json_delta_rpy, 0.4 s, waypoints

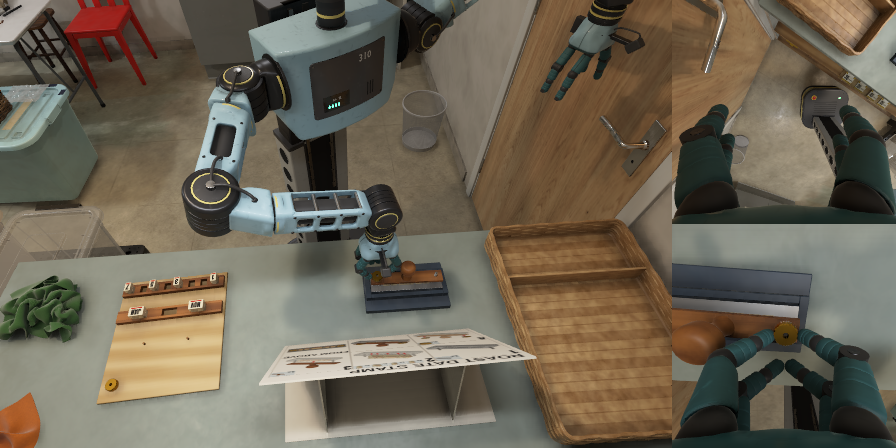R 418 -133 78, 0 0 -100, -44 -90 0, 23, tips 18 -17 132, 19 22 131, -19 8 128, -19 -8 128. L 403 412 347, 0 0 -100, 0 -100 0, 112, tips 19 66 131, 19 -66 131, -19 -66 131, -19 66 131. Base. Camera 775 -439 863, -53 30 -80, 55 84 -5

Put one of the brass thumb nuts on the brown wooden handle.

{"right": {"position": {"x": -1.6, "y": -9.1, "z": 0.3}, "rotation": {"roll": -0.1, "pitch": 0.1, "yaw": 28.0}, "grip": 0.28, "thumb": {"thumb_x": 0.0, "thumb_y": -6.0, "thumb_z": -1.0}, "index": {"index_x": 0.0, "index_y": 1.3, "index_z": 0.1}, "middle": {"middle_x": 0.0, "middle_y": 12.8, "middle_z": 2.2}, "ring": {"ring_x": 0.0, "ring_y": -14.0, "ring_z": 2.2}}, "left": {"position": {"x": -0.1, "y": 0.1, "z": 0.0}, "rotation": {"roll": 0.0, "pitch": -0.1, "yaw": 0.0}}}
